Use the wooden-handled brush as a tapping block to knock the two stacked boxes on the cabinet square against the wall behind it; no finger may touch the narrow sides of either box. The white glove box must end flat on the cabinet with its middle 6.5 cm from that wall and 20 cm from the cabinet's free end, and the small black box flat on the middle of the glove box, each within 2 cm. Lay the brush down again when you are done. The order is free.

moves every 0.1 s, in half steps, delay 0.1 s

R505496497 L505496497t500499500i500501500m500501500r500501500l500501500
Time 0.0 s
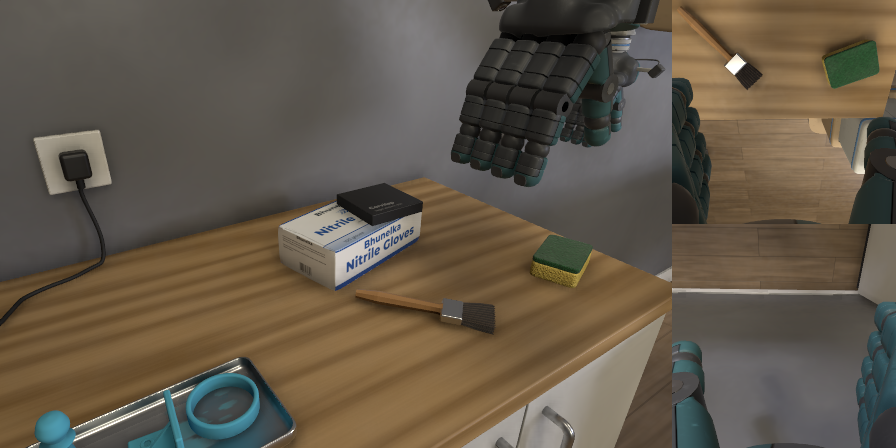C526 R659568533500600500416500446157t500404681i543593684m514593684r486593684l457593684e710500466 L561533380500600500585500553156t500597680i543407683m514407683r486407683l457407683e569486299

L501500496500490500500t500494500i500506500m500506500r500506500l500506500
L497504495500472500500t500488500i500512500m500512500r500512500l500512500
L493510494500454502500t500488500i500512500m500512500r500512500l500512500
L491514494500442502500t500490500i500511500m500511500r500511500l500511500
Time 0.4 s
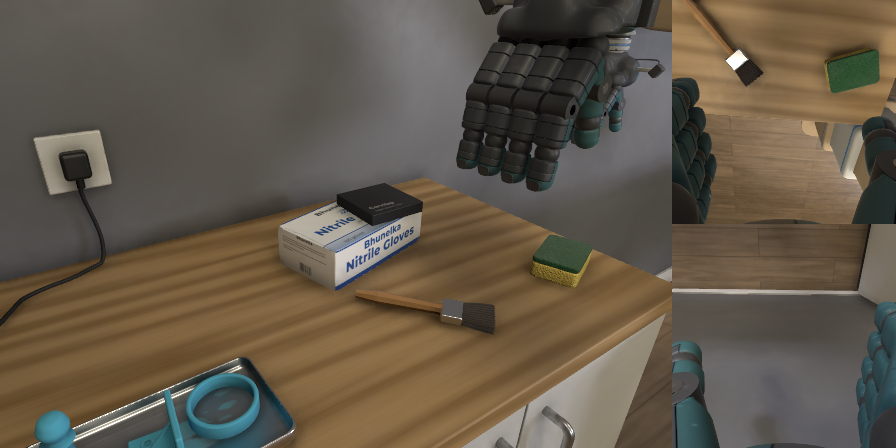C526 R659568533500600500416500446157t500404681i543593684m514593684r486593684l457593684e710500466 L560534379500600500573500569144t500587681i543417684m514417684r486417684l457417684e570487299

L491516496500436502500t500490499i500511500m500511500r500511500l500511500
L489514496500434502500t500490500i500511500m500511500r500511500l500511500
L489514494500434502500t500490500i500511500m500511500r500511500l500511500
L491516494500434500500t500490500i500511500m500511500r500511500l500511500
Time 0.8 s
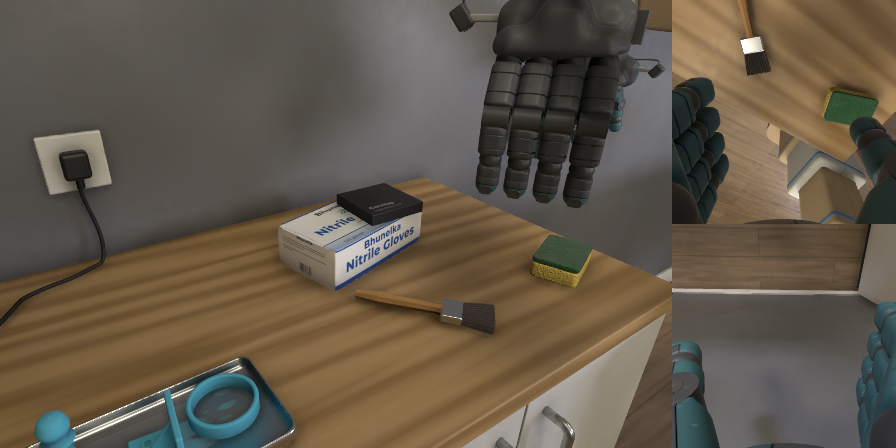C526 R659568533500600500416500446157t500404681i543593684m514593684r486593684l457593684e710500466 L557539379500600499531501595121t500577681i543430684m514430684r486430684l457430684e571490299

L491516494500434500500t500490500i500511500m500511500r500511500l500511500
L489516494500434502500t500490500i500511500m500511500r500511500l500511500
L489516494500434502500t500490500i500511500m500511500r500511500l500511500
L489516494500432502500t500490500i500511500m500511500r500511500l500511500
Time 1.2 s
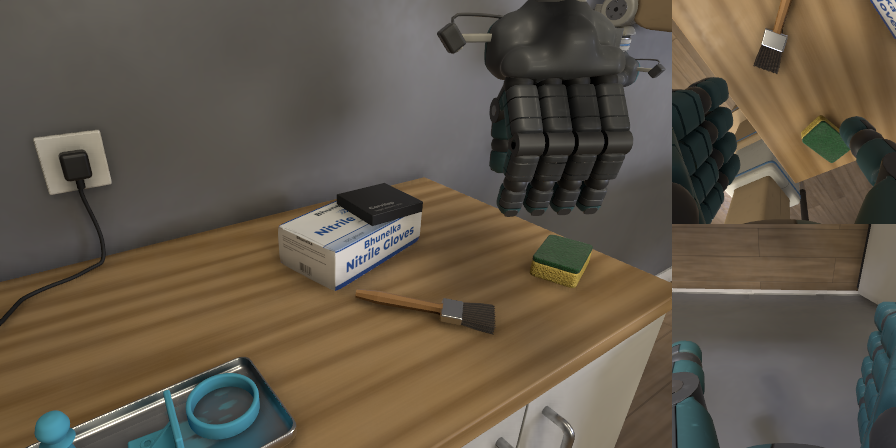C526 R659568533500600500416500446157t500404681i543593684m514593684r486593684l457593684e710500466 L554543378500600499481501598098t500567681i543442684m514442684r486442684l457442684e573493298

L489514494500434502500t500490500i500511500m500511500r500511500l500511500
L491514494500434502500t500490500i500512500m500512500r500512500l500512500
L491516494500434502500t500490500i500512500m500512500r500512500l500512500
L489516496499434504500t500490500i500511500m500511500r500511500l500511500
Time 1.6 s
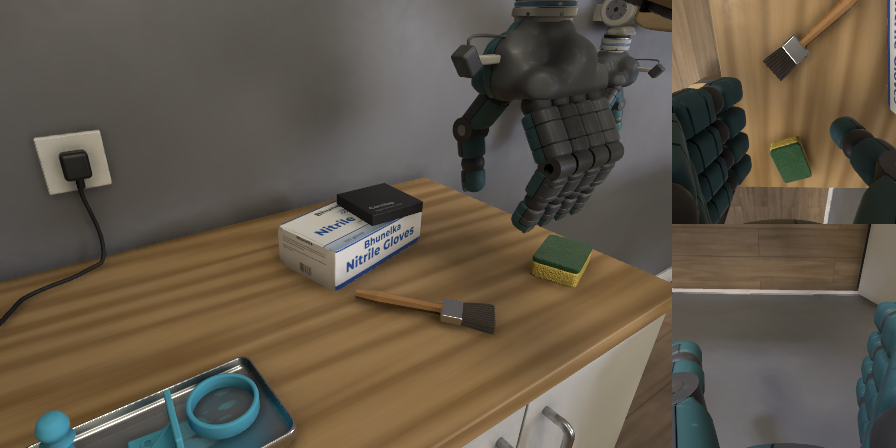C526 R659568533500600500416500446157t500404681i543593684m514593684r486593684l457593684e710500466 L551547377500600499436501576075t500557681i543456684m514456684r486456684l457456684e574495298

L489516496500434502500t500489500i500506500m500506500r500506500l500506500
L489516494500434502500t500489499i500505499m500505499r500505499l500505499
L491516494500434502500t500488499
L491516494500434502500t500498499i500503499m500503499r500503499l500503499
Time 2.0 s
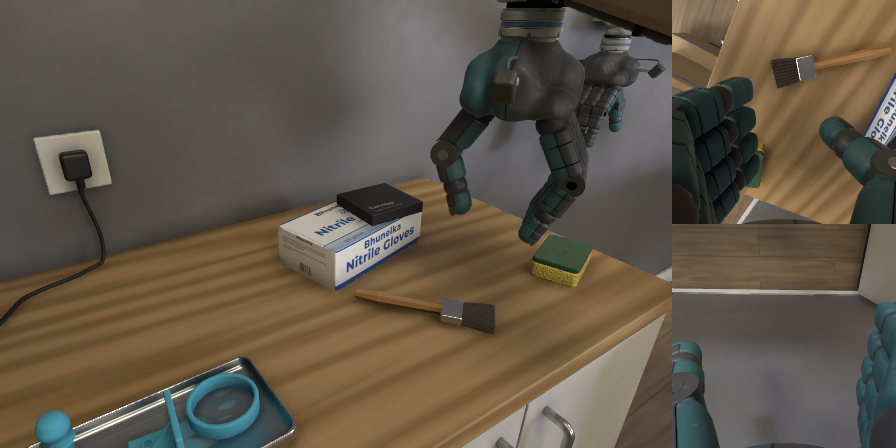C526 R659568533500600500416500446157t500404681i543593684m514593684r486593684l457593684e710500466 L548552376500600499407500536057t500546681i543463683m514463683r486463683l457463683e576498299

L489514494500434502500t500492498i500505499m500505499r500505499l500505499
L489516494500434502500t500496500i500500501m500500501r500500501l500500501
L491516496499434504500t500494499i500501500m500501500r500501500l500501500
L491516496499432504500t500489499i500503500m500503500r500503500l500503500
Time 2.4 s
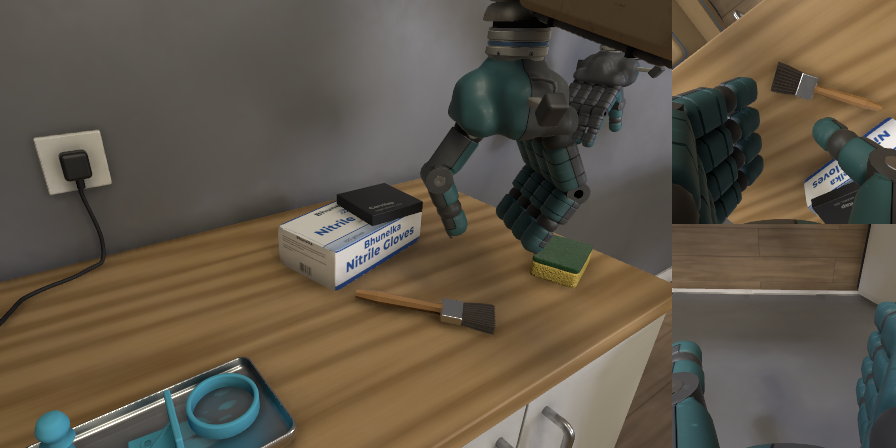C526 R659568533500600500416500446157t500404681i543593684m514593684r486593684l457593684e710500466 L545556376499600498401499486050t500541680i543465683m514465683r486465683l457465683e577500300

L491514496500432502500t500499500i500499500m500499500r500499500l500499500
L489516494500434502500t500501501
L489516494499434504500t500503501
L491516494499434504500
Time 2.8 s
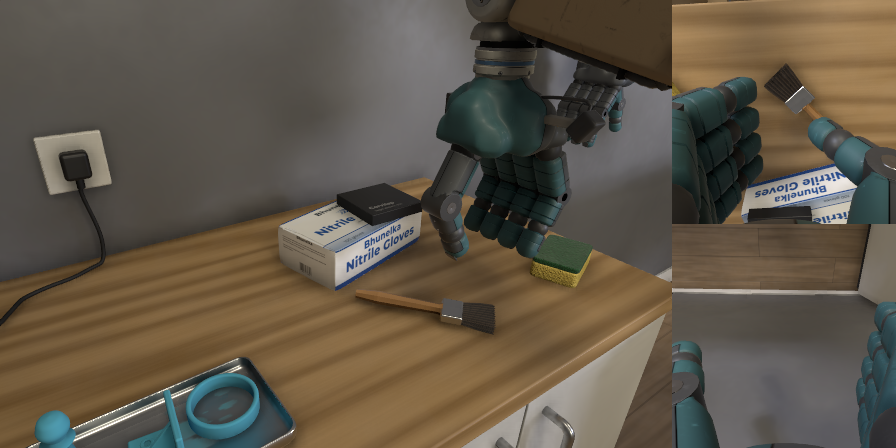C526 R659568533500600500416500446157t500404681i543593684m514593684r486593684l457593684e710500466 L542561375499600497421498439048t500538680i543465683m514465683r486465683l457465683e578503301

L491514496499434504500
L491514496500434502500
L491514494500440502500
L491510494500452502500
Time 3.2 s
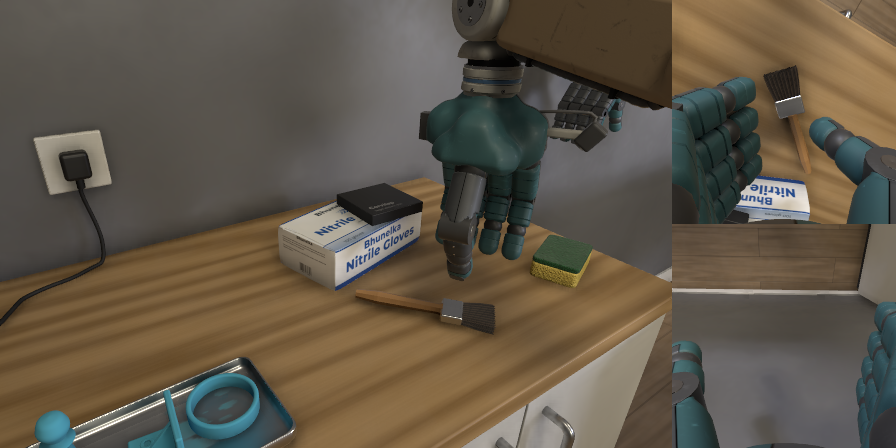C526 R659568533500600500416500446157t500404681i543593684m514593684r486593684l457593684e710500466 L540565374500600496458496409049t500539680i543464683m514464683r486464683l457464683e579505302

L496504497502470502500
L500498500502488502500
L502496498500498502500
hold
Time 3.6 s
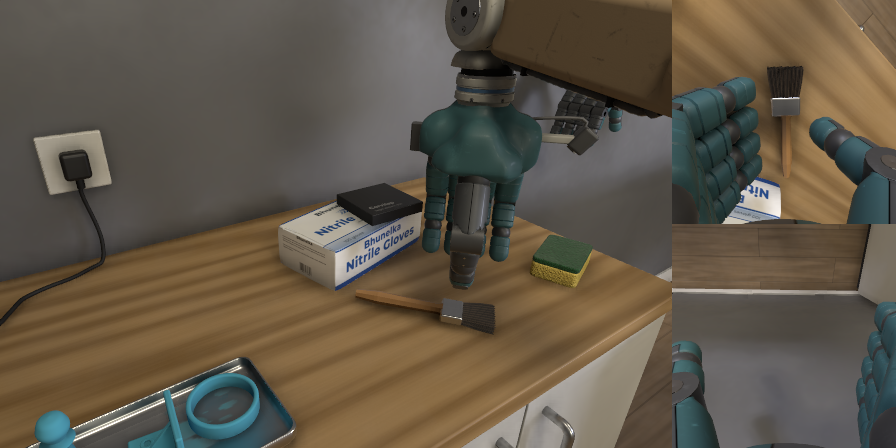C526 R659568533500600500416500446157t500404681i543593684m514593684r486593684l457593684e710500466 L539566374499600497472496404049t500539680i543464683m514464683r486464683l457464683e579505303

hold
L504504499496500501500
L504518501491500502500
L505536505483500505500
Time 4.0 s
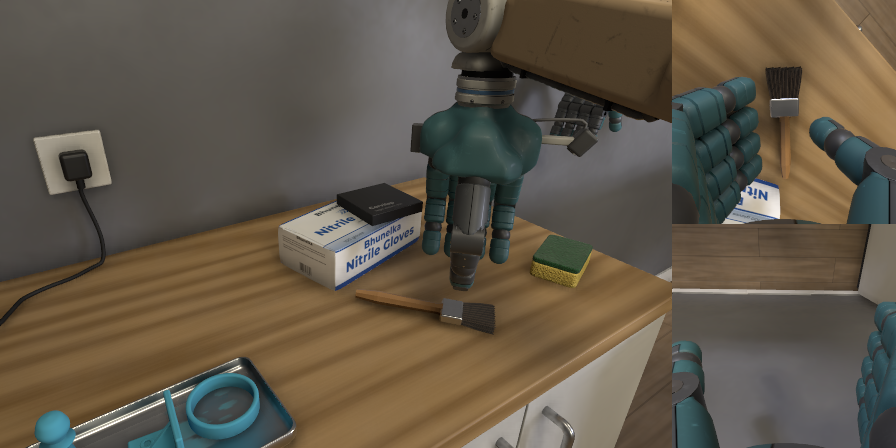C526 R659568533500600500416500446157t500404681i543593684m514593684r486593684l457593684e710500466 L539568374498600493472493404049t500539680i543464683m514464683r486464683l457464683e581508305

L507554507476498507500
L509556508478498508500
L507544504
L505530497
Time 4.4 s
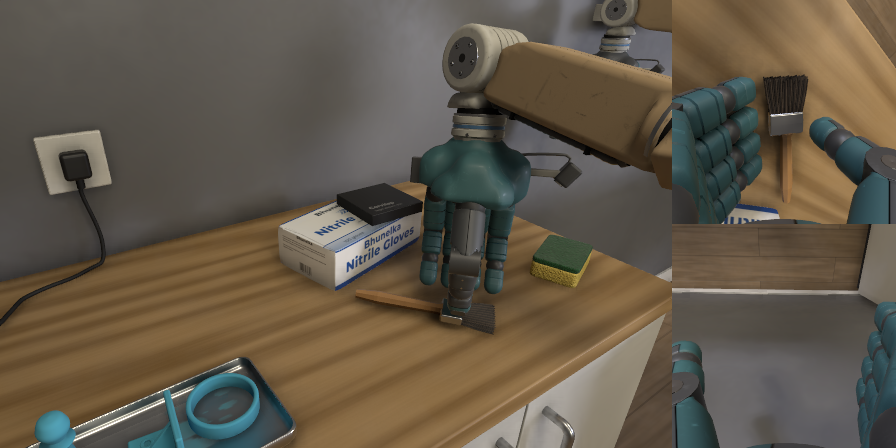C526 R659568534500600500416500446157t500404681i543593684m514593684r486593684l457593684e710500466 L539580375495598480473479406049t500539680i543464683m514464683r486464683l457464683e588520318

L503522495
L503514496
hold
Li500498501m500498501r500498501l500498501
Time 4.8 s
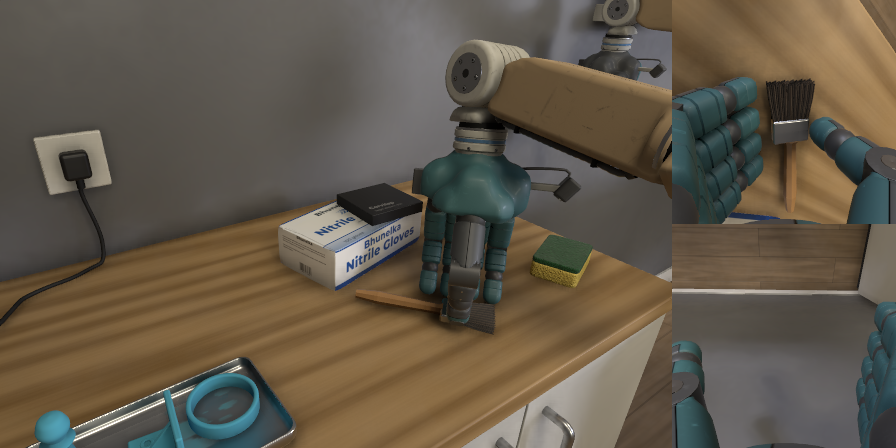C526 R659568533500600500416500447157t500404681i543593684m514593684r486593684l457593684e710500466 L539581375494598481473480406047t500539680i543466683m514466683r486466683l457466683e589520318

Li500497501m500497501r500497501l500497501
Lt500499500i500498501m500498501r500498501l500498501
Lt500495500i500503501m500503501r500503501l500503501
hold
Lt500495500i500503501m500503501r500503501l500503501
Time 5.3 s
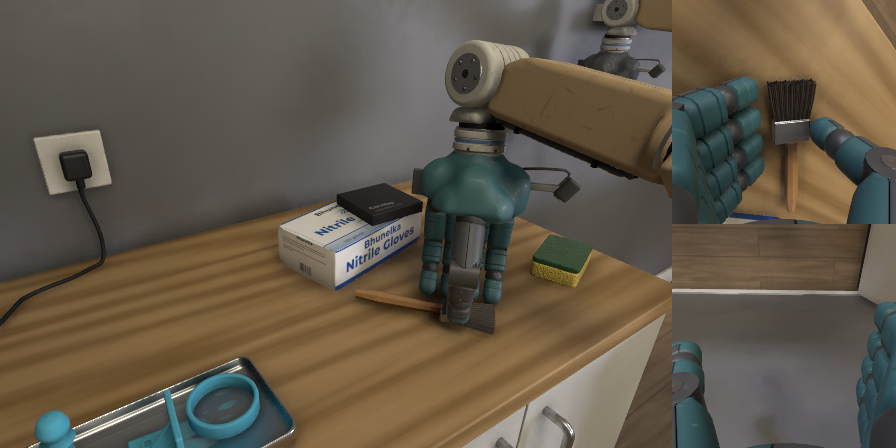C526 R659568533500600500416500446157t500404681i543593684m514593684r486593684l457593684e709500466 L539582376494598482473481406043t500537680i543468683m514468683r486468683l457468683e589520318

Lt500495500i500504500m500504500r500504500l500504500
Lt500495500i500504500m500504500r500504500l500504500
L500510488t500495500i500504500m500504500r500504500l500504500
Lt500495500i500504500m500504500r500504500l500504500
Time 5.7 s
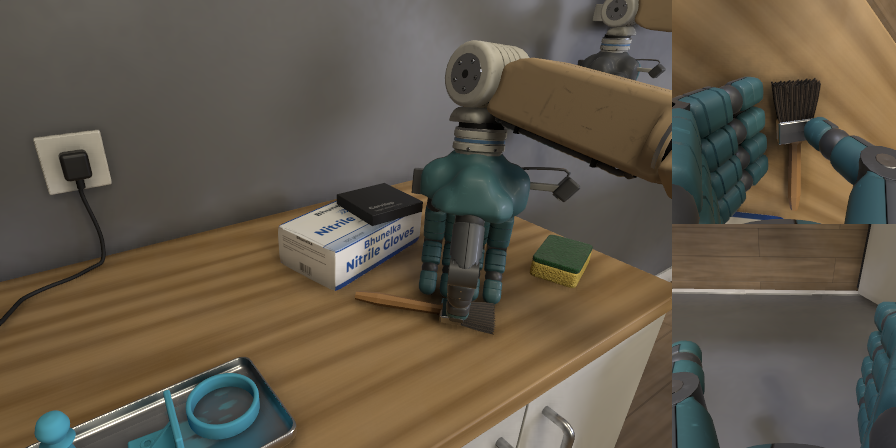C526 R659568534500600500416500447157t500404681i543593684m514593684r486593684l457593684e709500466 L539582376494598482473481406034t500532680i543472683m514472683r486472683l457472683e589520318

Li500504501m500504501r500504501l500504501
Lt500495500i500503501m500503501r500503501l500503501
Lt500501501i500503501m500503501r500503501l500503501
Lt500501500i500499500m500505500r500505500l500505500
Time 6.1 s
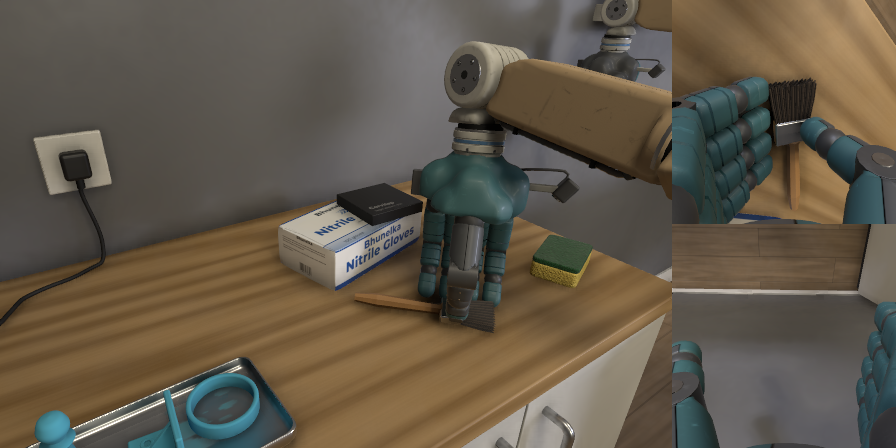C526 R659568533500600500416500446157t500404681i543593684m514593684r486593684l457593684e709500466 L539582376494598482473481406027t500529680i543476683m514476683r486476683l457476683e589521318

Lm500499500r500505500l500505500
Lm500499500r500505500l500505500
Lr500505500l500505500
hold
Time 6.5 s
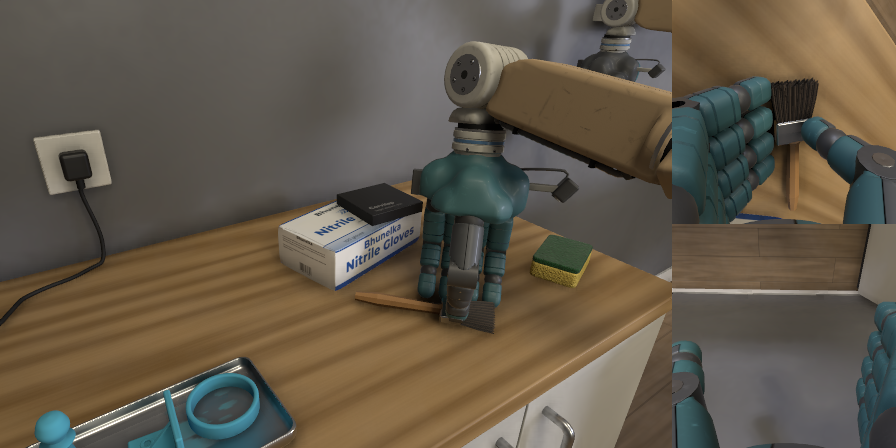C526 R659568533500600500416500446157t500404681i543593684m514593684r486593684l457593684e709500466 L539582376494598481473480406027t500531680i543478683m514478683r486478683l457478683e589521318

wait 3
Li500500501m500500501r500500501l500500501
Lt500490497i500504499m500504499r500504499l500504499
Lt500482494i500507498m500507498r500507498l500507498
Lt500476491i500509496m500509496r500509496l500509496
L504498493i500509497m500509497r500509497l500509497
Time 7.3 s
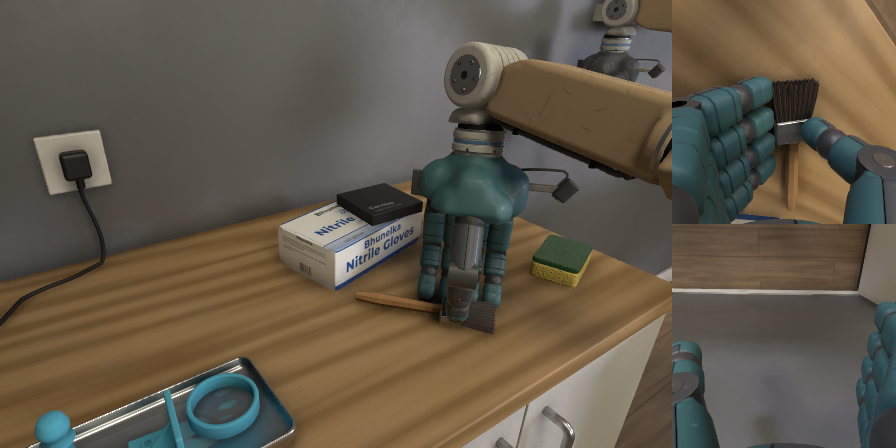C526 R659568533500600500416500446157t500404681i543593684m514593684r486593684l457593684e709500466 L539582376494598481473480406025t500530680i543480683m514480683r486480683l457480683e589521318

L504482493
L507454506502498498500
L513428525506494499500
L518416542511492498500
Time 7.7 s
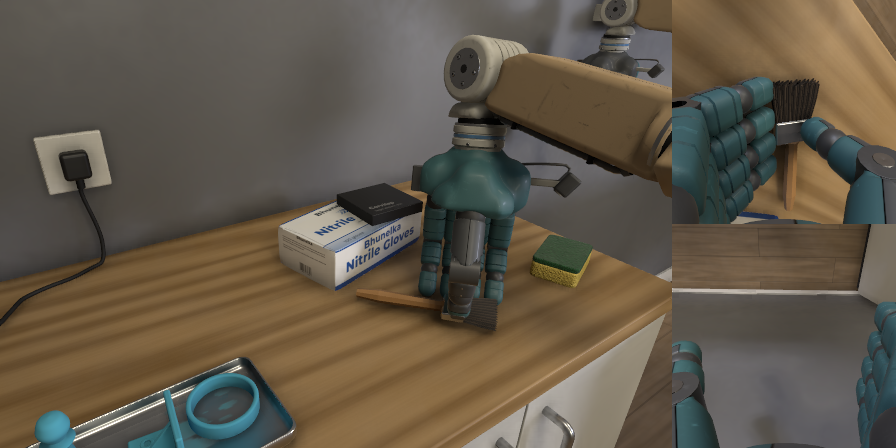C526 R659568533500600500416500446157t500404681i543593684m514593684r486593684l457593684e710500466 L540576376495598482474481405024t500530680i543480683m514480683r486480683l457480683e586518317

L524414554515490497500
L526420563515488497500
L528430571517486495500
L532448580517486495500
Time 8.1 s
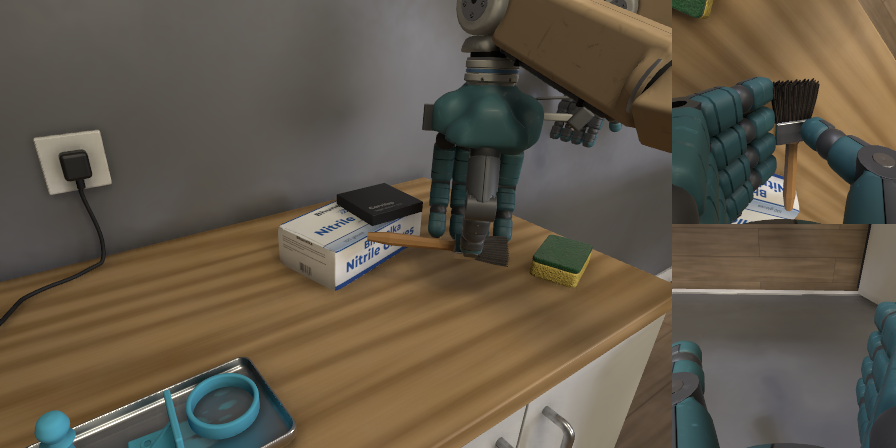C526 R659568533500600500416500447157t500404681i543593684m514593684r486593684l457593684e710500466 L545560389497600492482491402024t500530680i543480683m514480683r486480683l457480683e581514322

L537466587515486495500
L542482594515488495500
L539490596517488495500
L540496594517488495500
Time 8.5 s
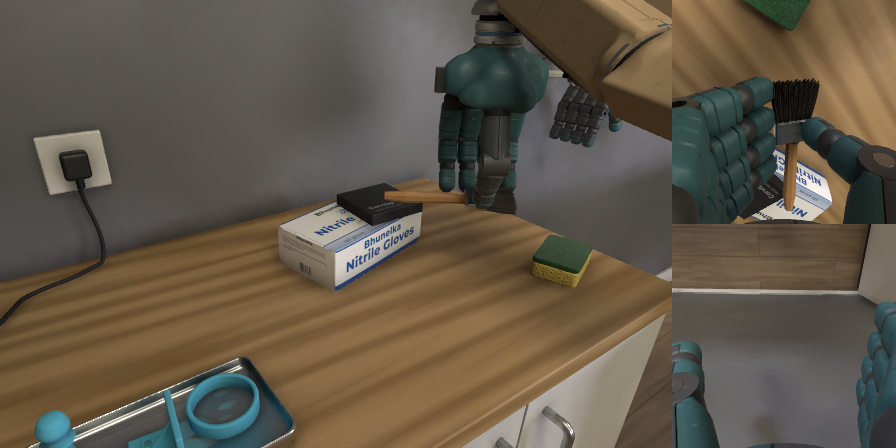C526 R659568534500600500416500446157t500404681i543593684m514593684r486593684l457593684e710500466 L552554408501600504491504400024t500530680i543480683m514480683r486480683l457480683e584518336

L540496594515488495500
L541498590515488495500
L539498588515490495500
L531500570513492497500
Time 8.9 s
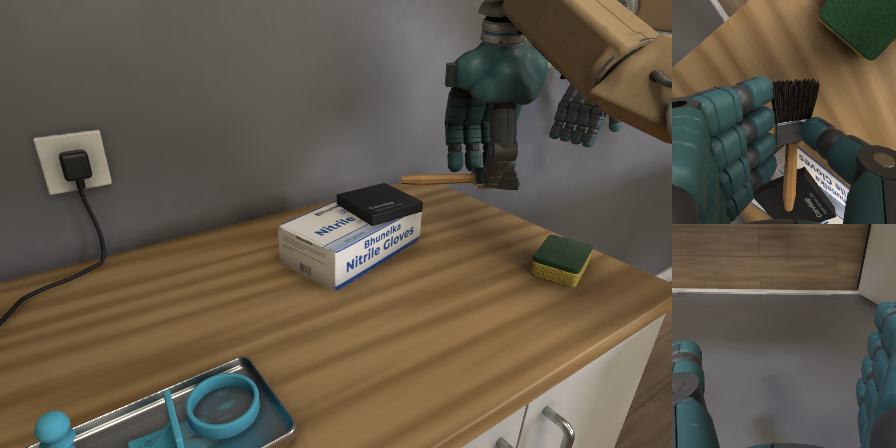C526 R659568534500600500416500446157t500404681i543593684m514593684r486593684l457593684e710501466 L560554429505599515501515401024t500530680i543480683m514480683r486480683l457480683e590521351

L521498547509494498500
L514498523506496499500
hold
L502496498
